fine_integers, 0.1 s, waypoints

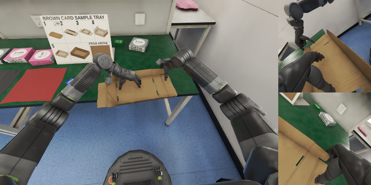R 637 -228 37, 0 0 -100, 100 8 0, 62, tips 15 -6 124, 15 100 125, 6 44 74, -10 40 66, -22 39 60. L 539 1 36, 0 -2 -100, -8 100 -2, 96, tips 15 12 123, 21 -105 124, 4 -107 126, -12 -106 122, -28 -104 103. Base. Head -6 46. Camera 151 -9 529, 57 -7 -82, -10 -99 2
63736,-22840,3668,-21283,-23096,49,6231,1499,-578,12426,1484,9954,12534,589,4353,7439,-981,4029,6586,-2163,3945,5975,53904,76,3579,1304,-31341,380,9600,1513,1214,12276,2126,-10530,12397,408,-10652,12564,-1220,-10629,12178,-2786,-10364,10263,0,0,0,-1011,8004

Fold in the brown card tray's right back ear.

62394,-22921,3644,-21274,-23093,52,6179,1504,-576,12429,1488,9949,12537,590,4355,7450,-980,4029,6593,-2128,3949,5895,53990,19,3565,1436,-31364,460,9600,1515,1180,12272,2124,-10560,12359,408,-10647,12569,-1216,-10648,12173,-2816,-10522,10219,-19,4,2,-1035,8004
